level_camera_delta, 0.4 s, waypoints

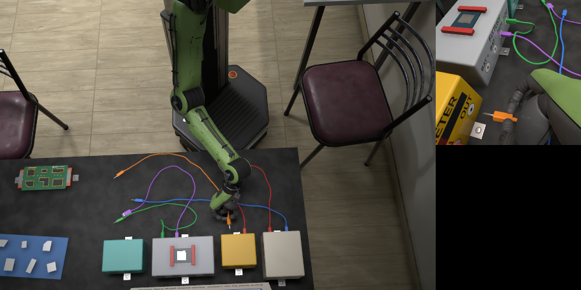R 12 1439 301, 37 78 -51, -91 42 -2, 1, tips 18 34 106, 20 55 108, 7 45 63, -10 43 55. Base. Camera 1471, -2 93 37, 100 2 0

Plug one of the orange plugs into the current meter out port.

R500506488507514498499t501510495i501490493m500500500r500500500 B500500500
